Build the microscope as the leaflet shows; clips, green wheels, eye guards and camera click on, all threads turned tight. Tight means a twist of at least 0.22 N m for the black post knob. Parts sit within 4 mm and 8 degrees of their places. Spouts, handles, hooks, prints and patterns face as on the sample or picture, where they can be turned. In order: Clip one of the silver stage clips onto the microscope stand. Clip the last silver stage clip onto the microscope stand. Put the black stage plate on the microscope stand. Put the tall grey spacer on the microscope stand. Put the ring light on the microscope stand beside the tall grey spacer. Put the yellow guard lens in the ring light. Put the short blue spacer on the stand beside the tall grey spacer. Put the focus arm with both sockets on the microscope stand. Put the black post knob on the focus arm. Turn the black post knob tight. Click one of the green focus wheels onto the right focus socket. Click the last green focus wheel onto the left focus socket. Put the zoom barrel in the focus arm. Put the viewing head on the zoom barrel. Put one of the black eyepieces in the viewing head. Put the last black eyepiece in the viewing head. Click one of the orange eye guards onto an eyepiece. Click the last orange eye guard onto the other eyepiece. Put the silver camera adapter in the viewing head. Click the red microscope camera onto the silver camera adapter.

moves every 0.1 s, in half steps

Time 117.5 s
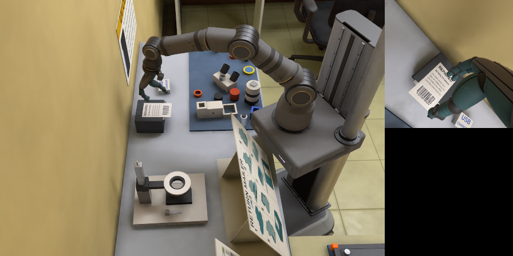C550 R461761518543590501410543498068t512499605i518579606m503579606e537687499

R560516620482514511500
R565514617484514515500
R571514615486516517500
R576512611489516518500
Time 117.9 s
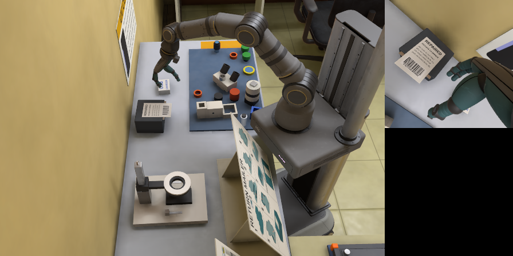C550 R472764539535593488406535502068t512499605i518579606m503579606e544683510

R579510606493518519500
R584510603495520518500
R588508597499520519500
R596510593501522518500
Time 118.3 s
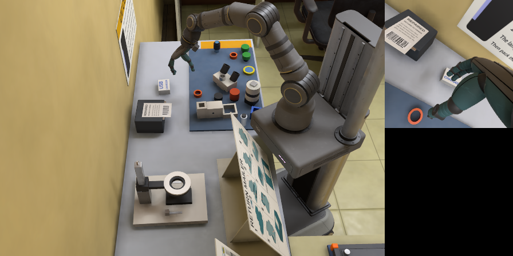C550 R484766555523595481404526511068t512499605i518579606m503579606e553680518

R599508590503522518500
R603508583506524515500
R606508578508524514500
R610510570510524512500
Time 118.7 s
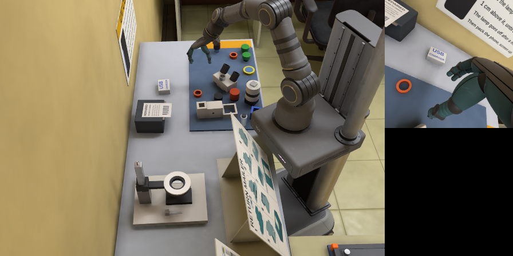C550 R504768573508598482405513527068t512499605i518579606m503579606e563677522

R613514567512524511500
R615520559512526507500
R615528552512526505500
R615536544513526502500
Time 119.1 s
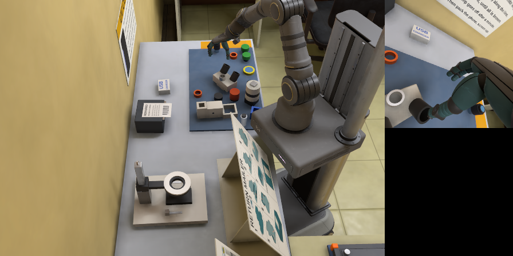C550 R525771585500599488409505542068t512499605i518579606m503579606e572675524

R615544538513526502500
R612550528513524501500
R609552518512524499500
R596552508510520497500
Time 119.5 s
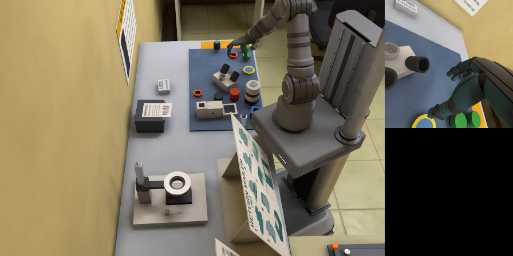C550 R546780591498600496417500556068t512499605i518579606m503579606e580676528

R579548500507518496500
R553542497505512496500
R528536496503506497500
R507528496
